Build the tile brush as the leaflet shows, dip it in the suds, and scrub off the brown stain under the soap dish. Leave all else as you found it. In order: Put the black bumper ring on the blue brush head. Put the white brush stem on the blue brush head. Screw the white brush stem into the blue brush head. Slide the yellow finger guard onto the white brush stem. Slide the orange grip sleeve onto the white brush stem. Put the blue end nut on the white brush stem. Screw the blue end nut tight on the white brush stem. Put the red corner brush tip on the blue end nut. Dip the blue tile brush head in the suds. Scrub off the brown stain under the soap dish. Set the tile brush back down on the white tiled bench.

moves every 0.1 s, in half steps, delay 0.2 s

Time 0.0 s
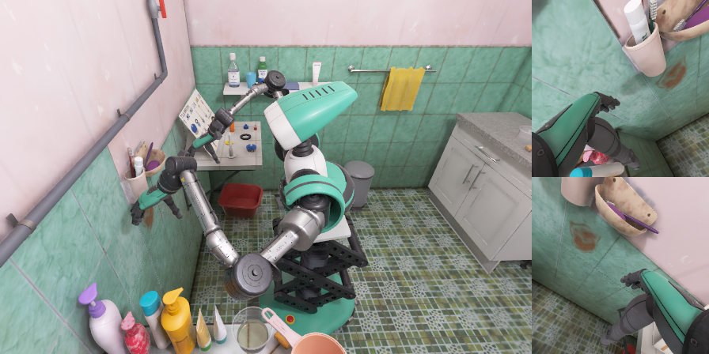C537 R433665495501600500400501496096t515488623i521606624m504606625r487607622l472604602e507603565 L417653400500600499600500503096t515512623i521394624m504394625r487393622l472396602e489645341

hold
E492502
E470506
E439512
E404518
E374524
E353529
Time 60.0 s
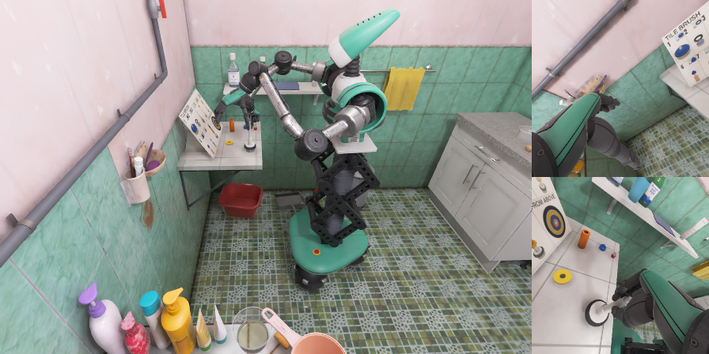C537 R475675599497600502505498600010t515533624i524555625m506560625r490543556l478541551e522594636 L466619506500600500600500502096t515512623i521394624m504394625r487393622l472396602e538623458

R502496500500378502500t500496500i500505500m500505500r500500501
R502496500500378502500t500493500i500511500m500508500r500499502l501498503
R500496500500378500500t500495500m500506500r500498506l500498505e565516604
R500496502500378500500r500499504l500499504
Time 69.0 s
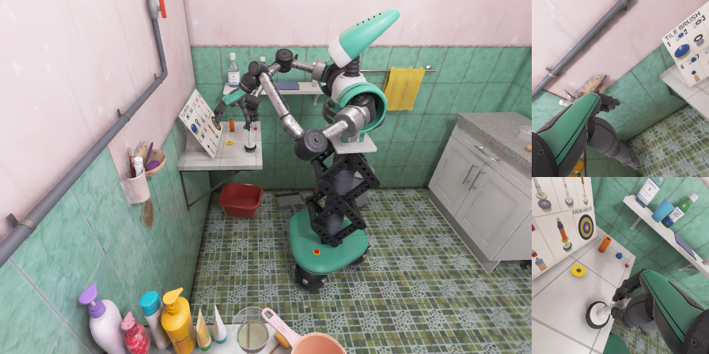C537 R475675599497600500461499592014t515530625i523556624m506562625r490543556l478542551e524593642 L466619506500600500600500502096t515512623i521394624m504394625r487393622l472396602e538623458

R502496498500378502500i501509501r500498504l500499503
R502498500498380502500i501504500m500501500r500497504l501498505e571518605
R502498502498380502500r500498504l500499504
R502498502500380502500
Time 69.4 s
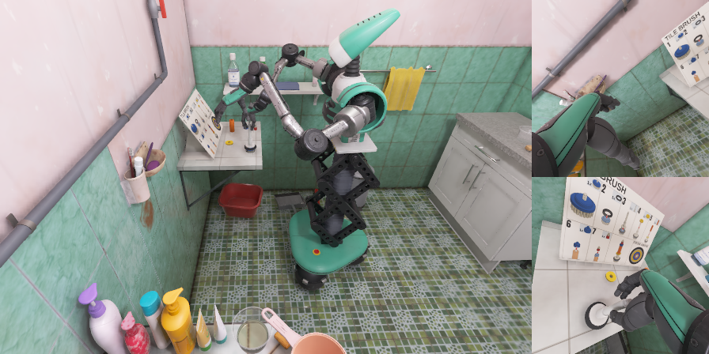C537 R476675598498600498405499531027t515526625i524567625m506568625r490540561l478540556e535592660 L466619507500600500600500502096t515512623i521394624m504394625r487393622l472396602e538623458

R500496502500390502500l500500502
R500498502498410502500r500500502e543500535
R500498502498426500500r500501501
R500498502498432500500r500501501
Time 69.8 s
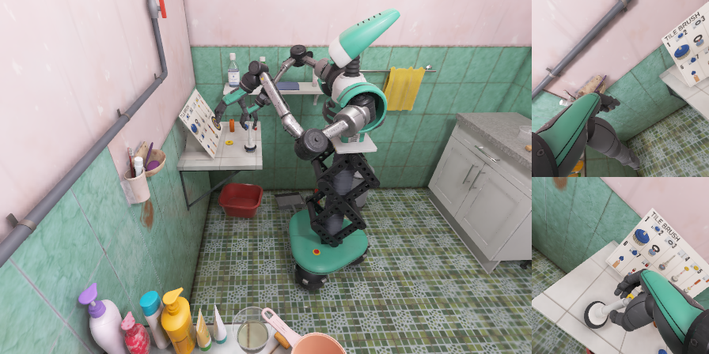C537 R477674598500600498406499466027t515525625i524568625m507568625r490539565l478539559e546595672 L466619507500600499600500502096t515512623i521394624m504394625r487393622l472396602e538623458

R499498504498434500500r500501501e508520510
R497498505500436500500
R499500506500438500500
R501500504500432500500
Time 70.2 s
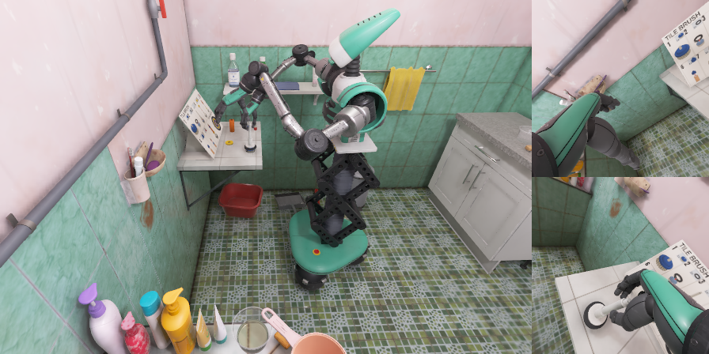C537 R477674598501600498431499428027t515525625i524568625m507568625r490540566l478539559e548597674 L466619507500600499600500502096t515512623i521394624m504394625r487393622l472396602e538623458

R501500504500420500500
R500500502500406500500
R500500502500394500500
R502500502500384498500e432522433
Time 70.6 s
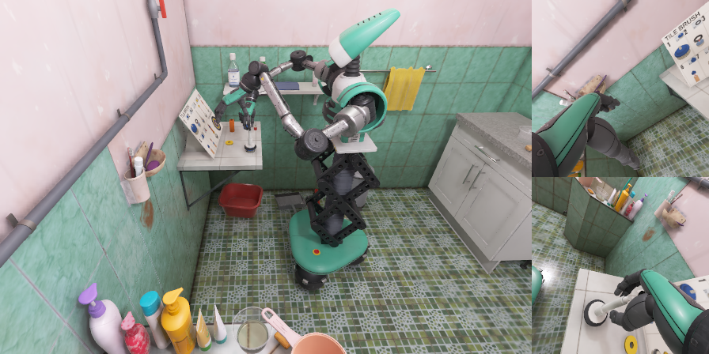C537 R477674599502600499479499402027t515526625i524568625m507568625r490540566l478539559e543605671 L466619507500600499600500502096t515512623i521394624m504394625r487393622l472396602e538622458

R502500500500380498500
R500500500500378500500
R500502500502376500500e433510394
R500500502502376500500
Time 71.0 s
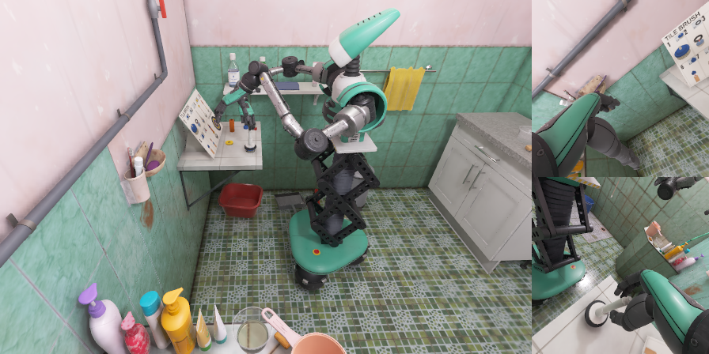C537 R477674599503600500557498418027t515526625i524568625m507568625r490540566l478539559e530609656 L466619507500600499600500502096t515512623i521394624m504394625r487393622l472396602e538622458

R498500502502378502500e455494401
R498500502502378502500
R496498501505376503500
R496496499505380503500e487478452
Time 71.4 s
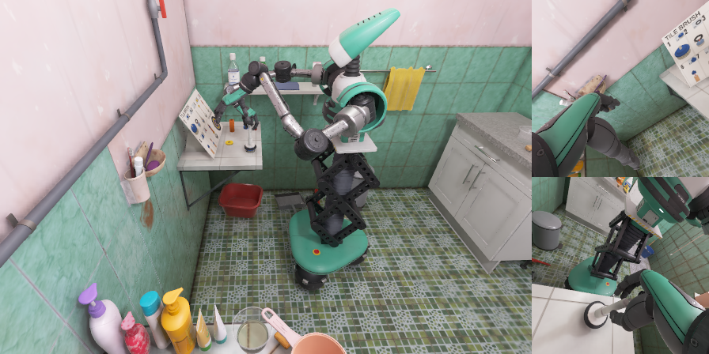C537 R477674599502600501600498500027t515526625i524568625m507568625r490540566l478539559e521609637 L466619507500600499600500502096t515512623i521394624m504394625r487393622l472396602e538622458

R496496501504416501500
R498498502504460501500
hold
hold
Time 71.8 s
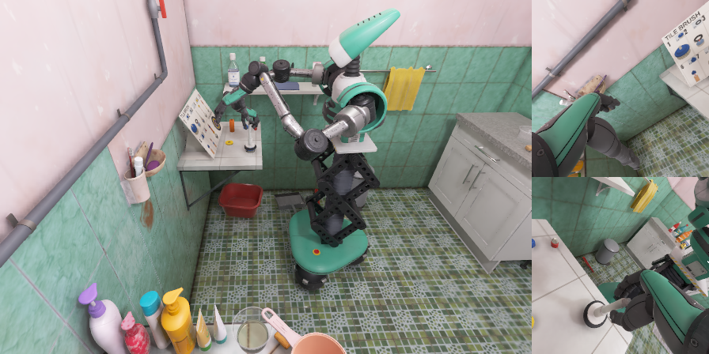C537 R476674599500600503589498546027t515526625i524568625m507568625r490540566l478539559e519606631 L466619506500600499600500502096t515512623i521394624m504394625r487393622l472396602e538622458

hold
hold
R500498498t500502500i500498500m500499500
R501498496t500506500i500495500m500495500
hold
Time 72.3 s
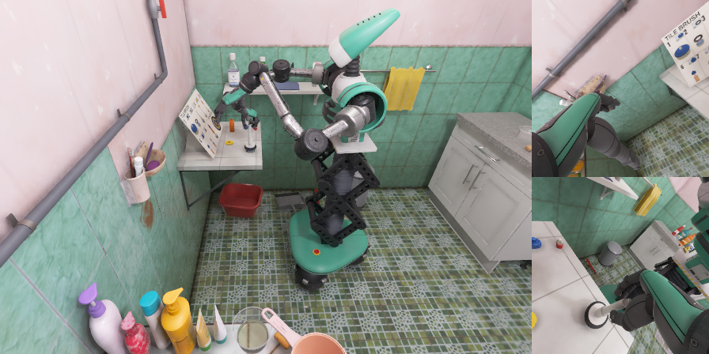C537 R476674599500600503588499547027t515526625i524568625m507568625r490540566l478539559e519606631 L466619507500600499600500502096t515512623i521394624m504394625r487393622l472396602e538622458

Rt500505500i500495500m500495500
R500500500t500505500i500495500m500495500
Rt500505500i500495500m500495500
Rt500505500i500495500m500495500
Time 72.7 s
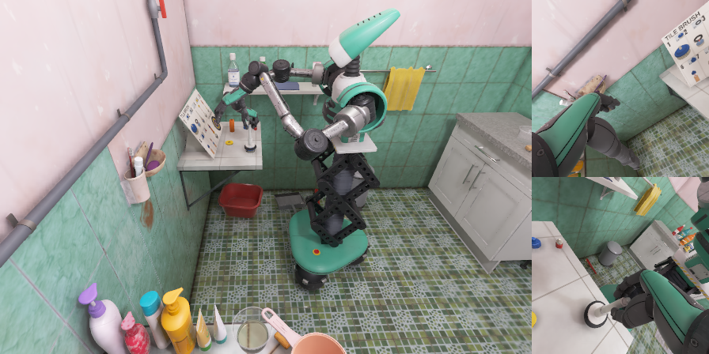C537 R476674599500600503588499547014t515532625i524562625m506562625r490540566l478539559e519606631 L466619507500600499600500502096t515512623i521394624m504394625r487393622l472396602e538622458

Rt499500500i500495500m499500500
Ri500495500
Ri500494500m500501499
Rt500505498i499499499m500498499
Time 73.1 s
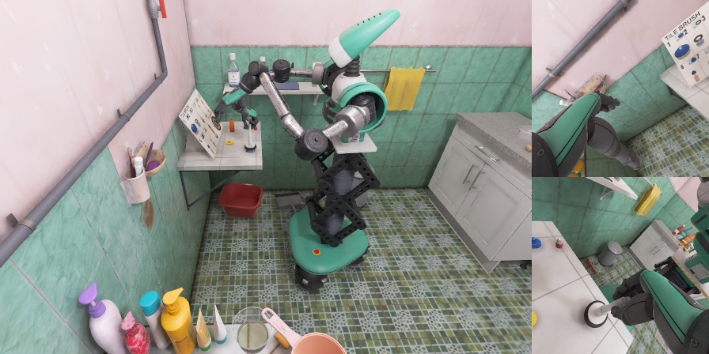C537 R476674599500600503588499547010t515533625i524556626m506560626r490540566l478539559e519606631 L466619507500600499600500502096t515512623i521394624m504394625r487393622l472396602e538622458

Rt501510498i499498499m500496499r500500499l501500499
Rt501508498i499500499m500497499r500500497l501500498
R500502500t501508498i499497499m500496499l501500497
R500506500m500495498r500500497
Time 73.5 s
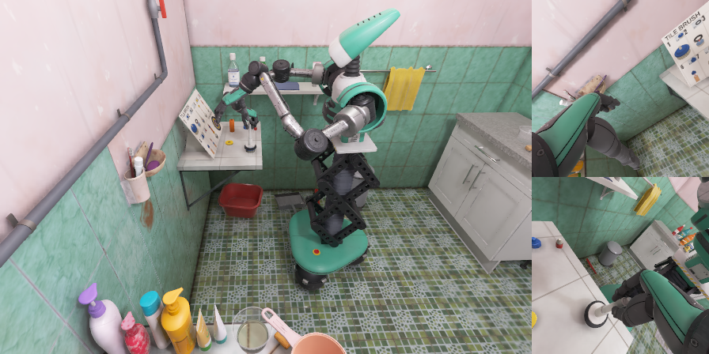C537 R476674599500600503588499547008t515535625i524555626m506560625r490540566l479539559e519606631 L466619507500600499600500502096t515512623i521394624m504394625r487393622l472396602e538622458

R502508500500526500500r500500497l500500498
R502508502500572500500t501509497i499496498l500500498
R501508504500608500500t501510497m500495498r500500497l500500498e507518531
R499506504500620498500t502511497m500494498r500500497l500501498e515510550
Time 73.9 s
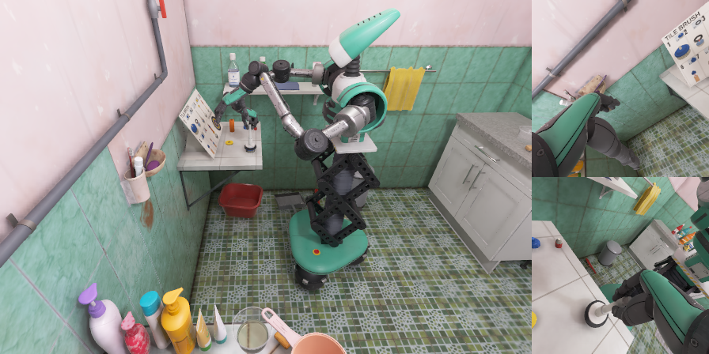C537 R476674599500600504593499536007t515535624i524554625m506560625r491540562l479540556e519608632 L466619506500600499600500502096t515512623i521394624m504394625r487393622l472396602e538622458

R498504502500622498500l500501498
R500504500498624500500r499501498l500501498
R500504502498624500500i499496499r499501498l500501498e553502609
R498504502498624500500
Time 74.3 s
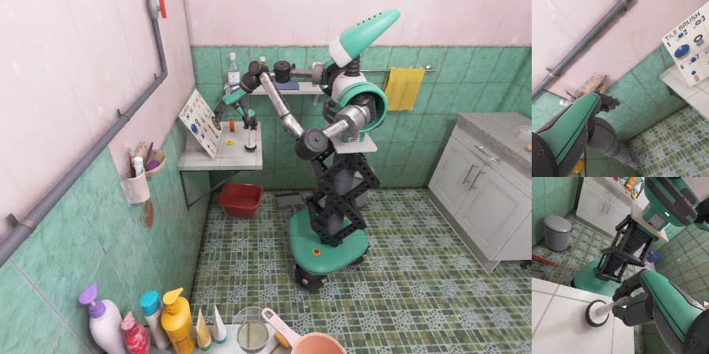C537 R476675599503600503590499456007t514536624i524554625m506560625r491540559l479540553e523610645 L466619507500600499600500502096t515512623i521394624m504394625r487393622l472396602e538622458

R498502502498624500500e572488603
R498502500498626500500r500501499l500501499
R498502500498618500500e575478577
R500502500498608500500
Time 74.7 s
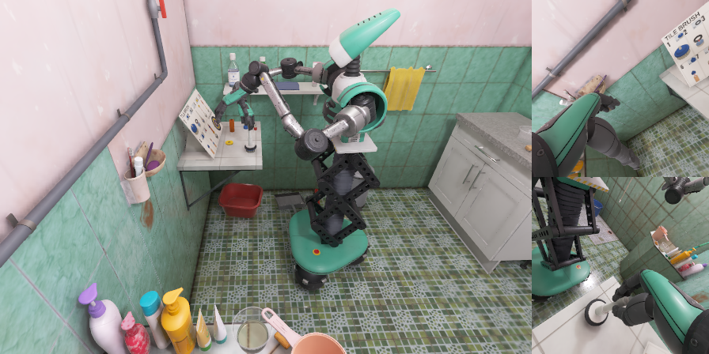C537 R476675599503600501526500403007t515535624i524554625m506560625r490541557l478541551e537608665 L466619507500600499600500502096t515512623i521394624m504394625r487393622l472396602e538622458

R500502500496598501500r500502499e552468541
R500500498496586501500
R500500498498574500500
R502502498500568500500e515488511
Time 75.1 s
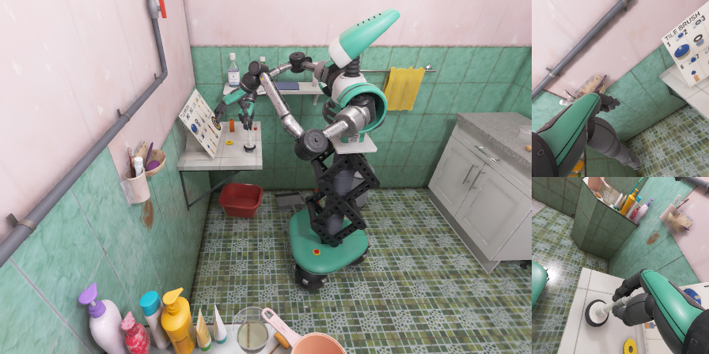C537 R476675599502600498449499414007t514535624i524554625m506560625r490543556l478542551e547602674 L466619507500600499600500502096t515512623i521394624m504394625r487393622l472396602e538622458

R502502500500568500500e513512511 Le498502502
R500502500500574500500t503510497i499497499m499492497
R498500500500578500500
R498500500498586500500
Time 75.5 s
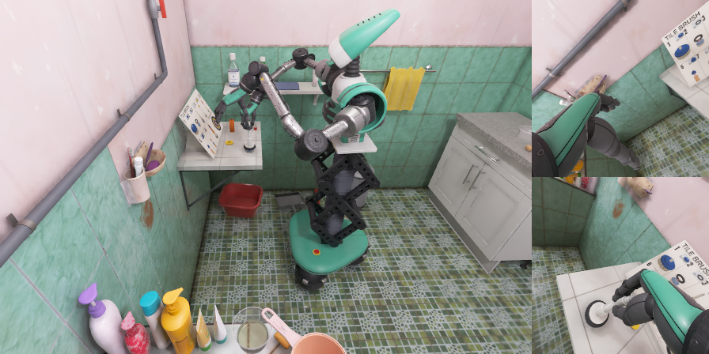C537 R477675598501600497418499442007t514535624i524554625m506560625r490543556l478542551e549602675 L466619506500600499600500502096t515512623i521394624m504394625r487393622l472396602e538623459

R498502498500602500500
R498502498500616500500
R499502496500622500500e422506427
R500502498500624498500
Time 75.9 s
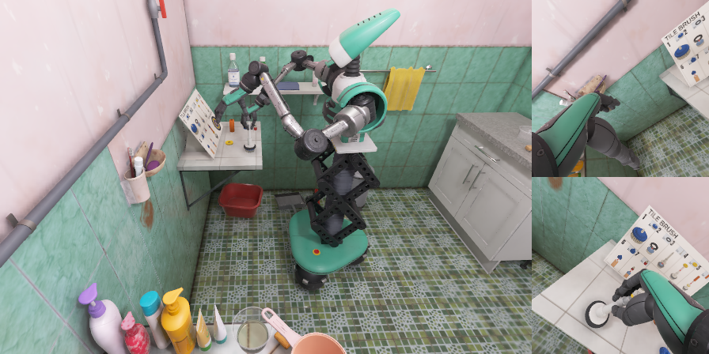C537 R476675598499600496400499503007t516535624i523555625m505559625r490543556l478542551e542603670 L466619507500600499600500502096t515512623i521394624m504394625r487393622l472396602e538623459

R502504498502624498500e423508405
R502504500501624496500
R504504501501622496500e444522408
R504506499501622494500t500510497m500494497e455500410
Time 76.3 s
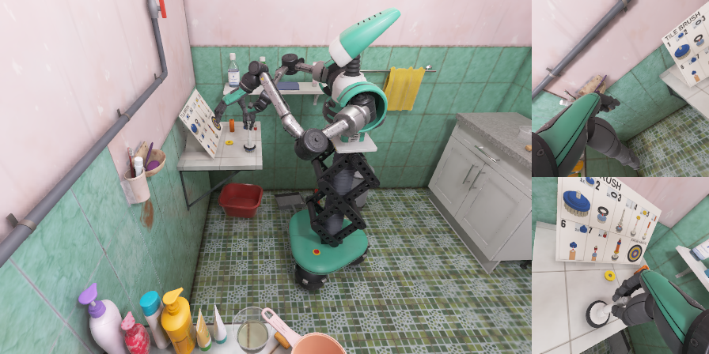C537 R475675598495600498445499584007t516535624i523555625m505559625r490543556l478542551e528605653 L466619507500600499600500502096t515512623i521394624m504394625r487393622l472396602e538623458

R506506499501622494500e463470408
R505504497501608496500e473462418
R503504497502566498500e487476450
R503504497499526496500
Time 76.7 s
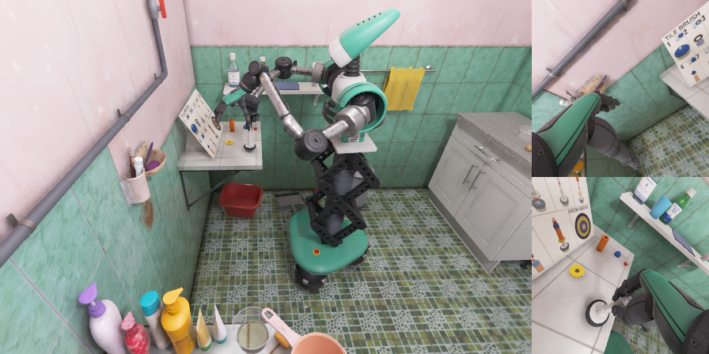C537 R476675599496600502524499597006t515535624i523555625m505559625r490543556l478542551e520602636 L466619507500600499600500502096t515512623i521394624m504394625r487393622l472396602e538623459

hold
hold
R502502498t500508498e499496496
R502500498500492498500t500504499i500499499m500497499e501484496
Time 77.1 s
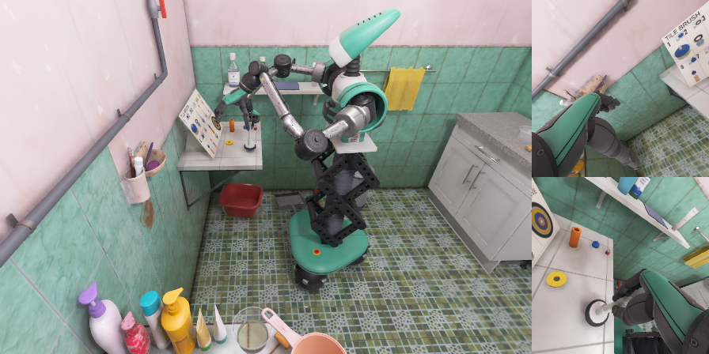C537 R476675599497600503535498594007t515535624i523555625m505559625r490543556l478542551e520601633 L466619507500600499600500502096t515512623i521394624m504394625r487393622l472396602e538623459

R501500496500452500500t500499500i500501500m500501500e508464508
R503498495498408500500
R505498495500384500500t500498500i500502500m500502500
R503496497500378500500t500498500i500502500m500502500
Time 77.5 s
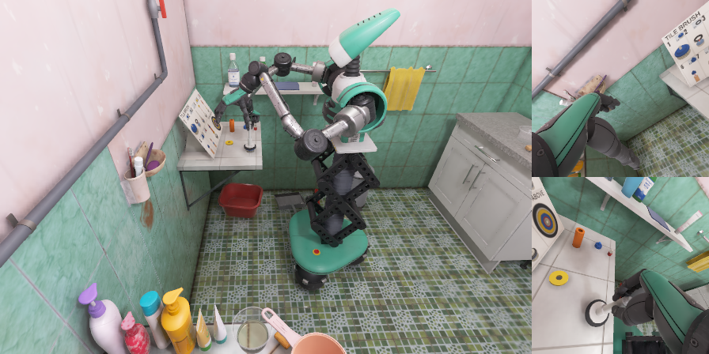C537 R475675599496600502515498599009t516534625i524556625m505560625r490543556l478542551e521595636 L466619506500600499600500502096t515512623i521394624m504394625r487393622l472396602e538623459

R502496498500378502500t500496500i500504500m500504500
R502496500500378502500t500492500i500511500m500508500r500498504l500498503
R504496499500378502500m501506500l501497505e565510604
R503498503500380502500t500496500m501503500r500498507l501498506e573532606
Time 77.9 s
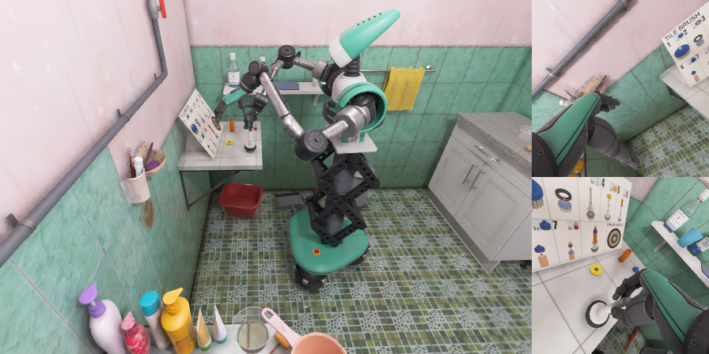C537 R476675598497600499435499576015t515531625i524559625m505564625r490543556l478542551e529591651 L466619507500600499600500502096t515512623i521394624m504394625r487393622l472396602e538623459

R501498506500380502500r500500504e580540599
R501498506500382502500r500500502l500500504
R501498506500398502500r500500502l500500502
R498496502498416500500r500500502l500500502
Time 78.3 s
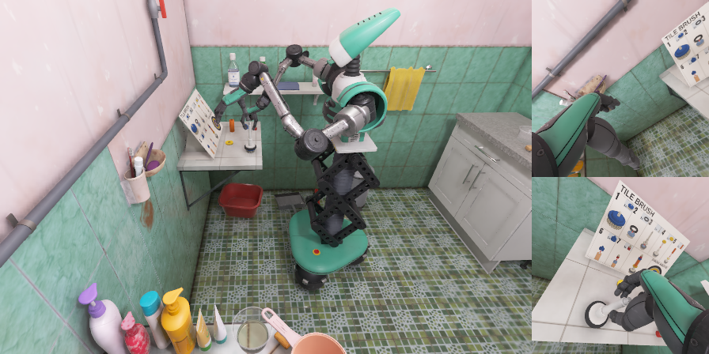C537 R477675598499600498400499502028t515525625i524568625m506568625r490541562l479540557e544596670 L466619507500600499600500502096t515512623i521394624m504394625r487393622l472396602e538623458

R498498502498426500500
R498498502498432500500r500500502
R497498505498436500500
R497498505500438500500r500499501
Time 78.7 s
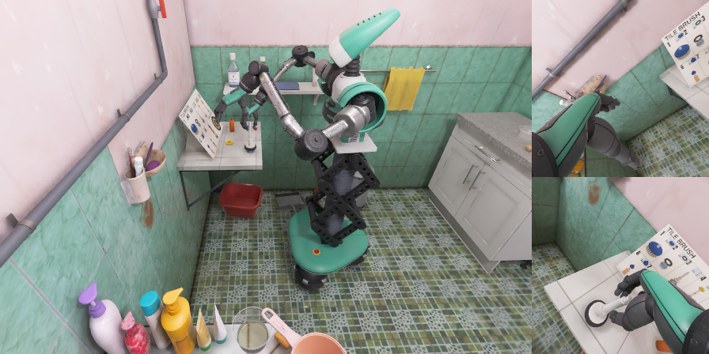C537 R478675598501600498417499445028t515525625i524568625m506568625r490541564l478540559e549596674 L466619507500600499600500502096t515512623i521394624m504394625r487393622l472396602e538623459

R497500505500436500500r500499501
R499500504500428500500
R499500504500416500500
R500498502500408500500
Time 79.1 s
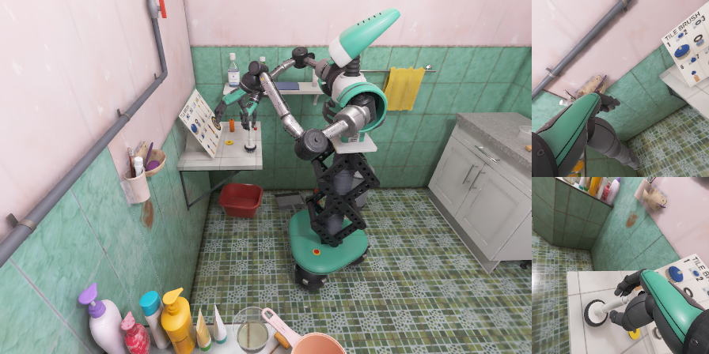C537 R477674599502600498449499414028t515525625i524568625m506568625r490540566l478540559e547602673 L466619507500600499600500502096t515512623i521394624m504394625r487393622l472396602e538623459

R500500500500396498500e439526446
R498500500500384498500
R498500498500378500500e422516409
R500502498500378500500
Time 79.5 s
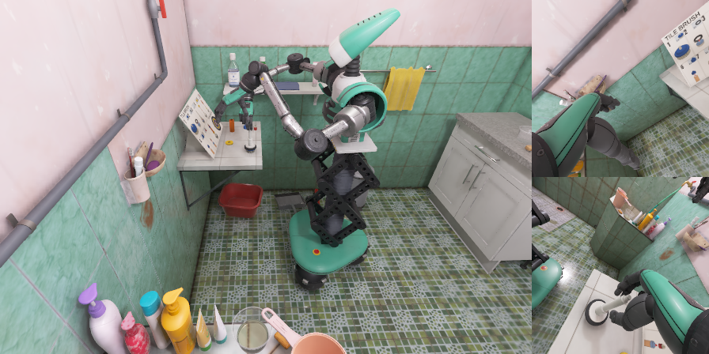C537 R477674599503600499514499401028t515525625i524568625m506568625r490540566l478540559e536607664 L466619507500600499600500502096t515512623i521394624m504394625r487393622l472396602e538623458

R500500498502378500500e435506392
R500500500502376500500
R498498498502376502500e459494401
R498500498502378502500
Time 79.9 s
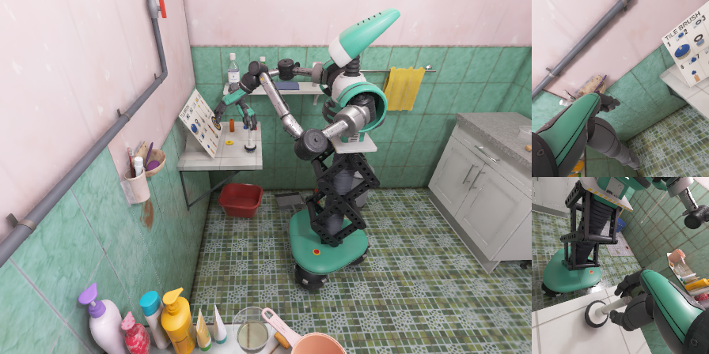C537 R477674599503600500584498445028t515525625i524568625m506568625r490540566l478540559e523610644 L466619507500600499600500502096t515512623i521394624m504394625r487393622l472396602e538623459

R498498498505378503500e482482437
R498498498505388503500
R498496500505428503500
R498498502
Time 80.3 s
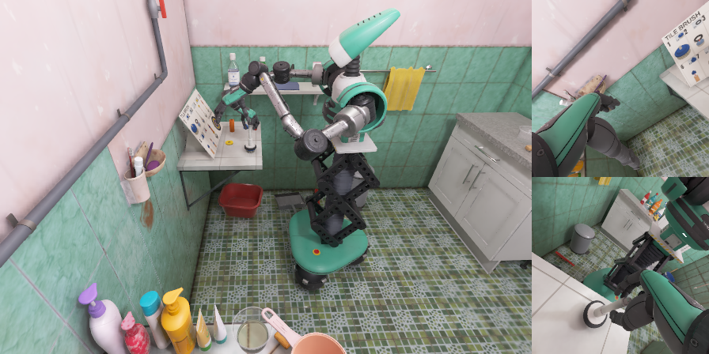C537 R476674598501600502596499527028t515525625i524568625m506568625r490540566l478540559e519607631 L466619507500600499600500502096t515512623i521394624m504394625r487393622l472396602e538622459

hold
hold
hold
hold
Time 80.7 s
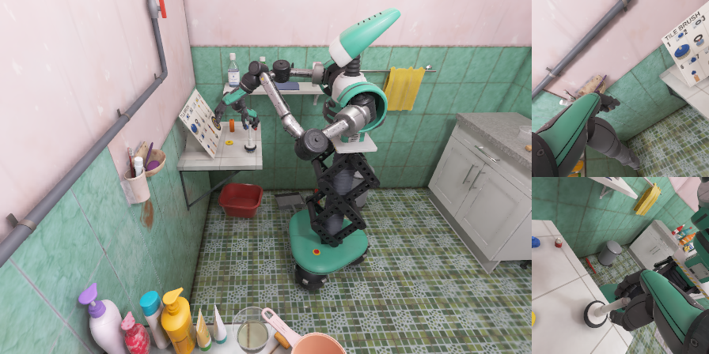C537 R476674599500600503589499546028t515525625i524568625m506568625r490540566l478540559e519607630 L466619507500600499600500502096t515512623i521394624m504394625r487393622l472396602e538623458

Rt500502500
R502500500t500506500i500496500m500495500
R502500498
Rt500506500i500496500m500495500
Rt500505500i500495500m500495500
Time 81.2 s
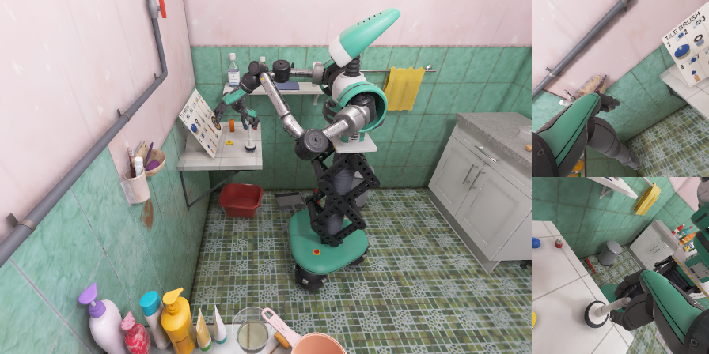C537 R476674598500600504589499546020t515530625i524565625m506565625r490540566l478540559e519607630 L466619507500600499600500502096t515512623i521394624m504394625r487393622l472396602e538623458

Rt500505500m500495500
Rt500505500i500495500m500495500
Rt500501499i500495500m499500500
Ri500495500m500501500
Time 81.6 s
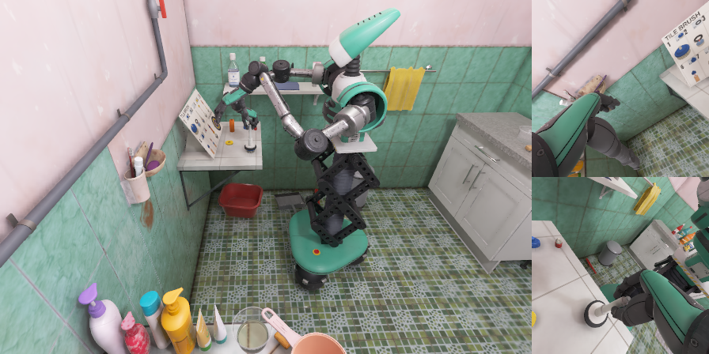C537 R476674598500600504589499546011t516534625i524560625m506560626r490540566l478540559e519607630 L466619507500600499600500502096t515512623i521394624m504394625r487393622l472396602e538623458

Ri500495500
Rt500505499i500499499m500498499
Rt500510498i499498499m500495499r500500498l501500498
Rt500507499i499500499m500497499r500500497
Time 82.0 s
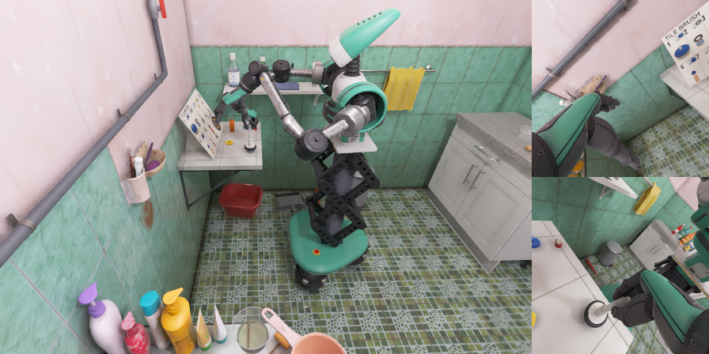C537 R476674598500600504589499546010t515533624i524556626m506561626r490540566l478540559e519607630 L466619507500600499600500502096t515512623i521394624m504394625r487393622l472396602e538623458

Rt500506498i499498499l501500497
R500502500t501507498i499497499m500496498r500500497
R500506500r500500497l500500498
R500508502500524500500r500500497l500500498
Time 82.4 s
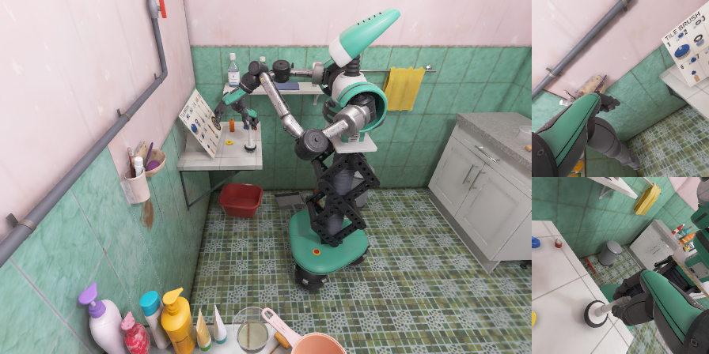C537 R476674598500600504589499546009t515535624i524557625m506561626r490540563l479540556e519607630 L466619507500600499600500502096t515512623i521394624m504394625r487393622l472396602e538623458

R502508502500570500500t501508498m500495499r500500497l500500498e503514514
R501506504500608498500t501509497i500497499m500495498r500500497l500501498e509518533
R501504504500622498500t501510497l500501498
R499504506500624498500m499494498r500501498l500501498e525508576
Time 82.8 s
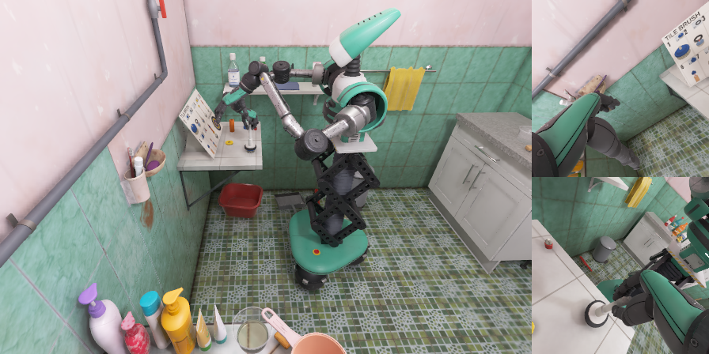C537 R476675598501600504600499507008t515535624i523556625m507560625r490540559l479540554e519609633 L466619506500600499600500502096t515512623i521394624m504394625r487393622l472396602e538623458

R501504504498622500500l500501498
R501502504498624500500i499497499
R501502504498624500500t502509497r499501499e564492609
R500502502498624500500
